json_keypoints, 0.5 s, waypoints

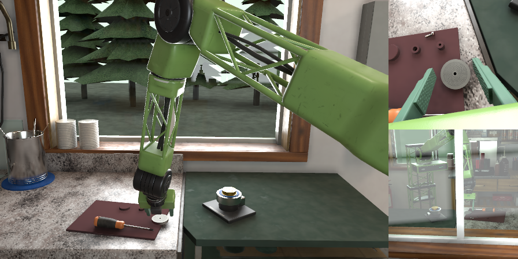R 972 -7 36, 51 -38 -77, -59 -81 0, 68. Base. Camera 69 490 581, 79 -56 -24, -57 -82 1
{"arm": {"points": [910.8, 38.5, 128.2, 998.5, 28.5, 35.8, 946.5, -42.4, 36.0]}, "base": [0.0, 0.0, 0.000]}

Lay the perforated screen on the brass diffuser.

{"arm": {"points": [910.9, 38.3, 112.4, 995.7, 24.4, 20.0, 949.3, -38.2, 19.7]}, "base": [0.1, 0.0, 0.000]}
